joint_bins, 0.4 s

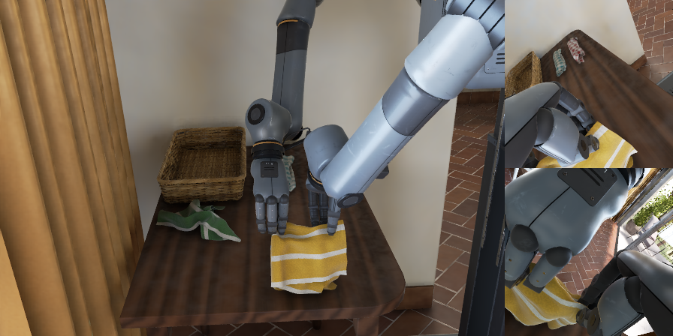R joints 97 9 -130 80 51 8 52, 482 188 136, 1 4 -100, 5 100 4, 0, tips 17 32 122, 23 47 124, 6 46 124, -13 48 121. L joints 77 78 -125 110 -34 25 76, 377 192 136, -1 5 -100, 5 100 5, 0, tips 16 -39 122, 24 -56 123, 6 -55 126, -13 -51 122. Torso joints 764. Base. Camera 538 1063 648, -1 -92 -40, -100 3 -4

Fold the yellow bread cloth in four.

105 151 142 137 116 123 108 0 128 128 128 128 128 128 128 128 128 128 128 128 139 103 117 125 120 112 152 0 128 128 128 128 128 128 128 128 128 128 128 128 128 128 128 128
